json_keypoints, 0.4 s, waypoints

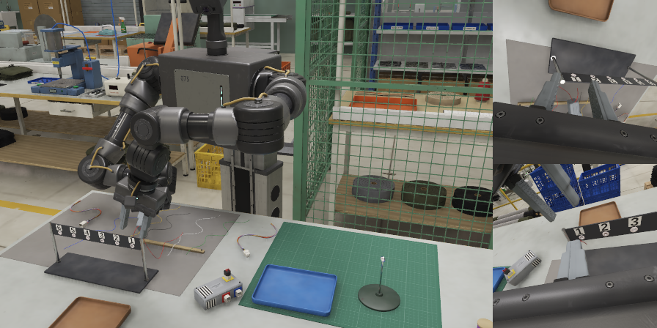R 469 55 937, 82 49 -30, 48 -87 -12, 0. L 531 99 972, 9 -30 -95, 27 -91 31, 44. Base. Camera 1154 894 1537, -75 -54 -38, -58 82 -3
{"right": {"points": [370.9, -3.4, 973.0, 464.5, 63.9, 938.2, 474.0, 46.5, 935.8]}, "left": {"points": [520.2, 134.8, 1085.8, 539.3, 69.9, 981.5, 522.0, 128.7, 961.7]}, "base": [0.0, 0.0, 0.000]}

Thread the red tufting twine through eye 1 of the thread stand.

{"right": {"points": [379.0, -9.9, 988.1, 461.9, 60.1, 935.7, 471.7, 42.8, 932.1]}, "left": {"points": [520.6, 134.1, 1086.2, 540.3, 69.5, 981.9, 522.5, 128.2, 962.1]}, "base": [-0.3, 0.0, 0.000]}
